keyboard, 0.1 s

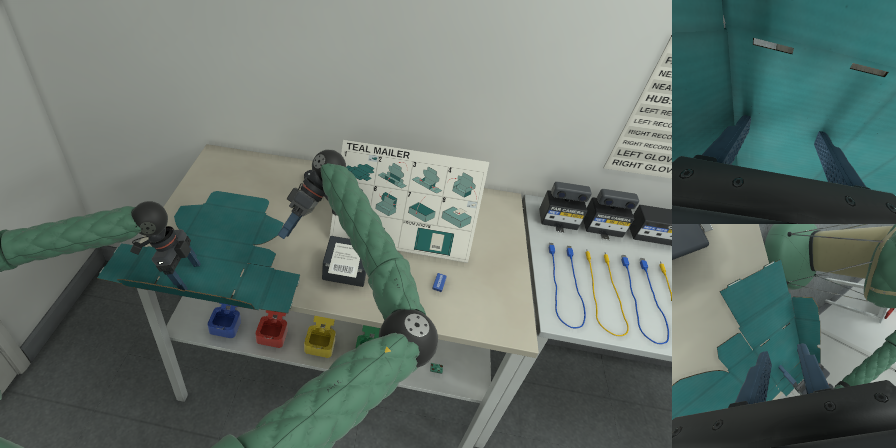R -91 934 945, -52 73 -44, -16 -59 -79, 34. L -357 1074 908, 34 94 -7, 19 0 98, 80. Base. Camera 1891, 3 69 72, 100 -5 0

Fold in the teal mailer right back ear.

L> r1 i2
